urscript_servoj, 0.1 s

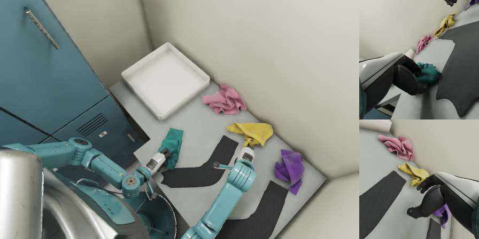R joints 27 12 3 102 12 -86 0, 541 -298 903, 0 0 -100, 100 0 0, 60, tips 15 9 124, 21 84 125, 4 84 125. L joints 32 11 -86 106 -34 -93 85, 383 -17 824, 39 1 -92, -92 -3 -39, 32, tips 15 -23 124, 21 -69 125, 4 -70 125. Torso joints 334. Base. Camera 266 -257 1744, 31 30 -90, 57 -82 -7
servoj([0.4677, 0.2102, 0.0524, 1.7863, 0.2165, -1.5090, -0.0060]) # right
rq_move(97) # right
set_thumb([0.015, 0.009, 0.124]) # right
set_index([0.021, 0.084, 0.125]) # right
set_middle([0.004, 0.084, 0.125]) # right
servoj([0.5503, 0.1976, -1.5002, 1.8425, -0.5882, -1.6234, 1.4884]) # left
rq_move(170) # left
set_thumb([0.015, -0.023, 0.124]) # left
set_index([0.021, -0.069, 0.125]) # left
set_middle([0.004, -0.070, 0.125]) # left
set_torso([0.334])
set_base([0.000, 0.000, 0.0000])

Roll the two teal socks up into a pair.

servoj([0.4682, 0.2102, 0.0523, 1.7854, 0.2165, -1.5087, -0.0061]) # right
set_thumb([0.015, 0.010, 0.124]) # right
set_middle([0.004, 0.085, 0.125]) # right
servoj([0.5526, 0.1988, -1.4957, 1.8333, -0.5824, -1.6133, 1.4906]) # left
rq_move(190) # left
set_thumb([0.015, -0.025, 0.124]) # left
set_index([0.021, -0.064, 0.125]) # left
set_middle([0.004, -0.065, 0.125]) # left
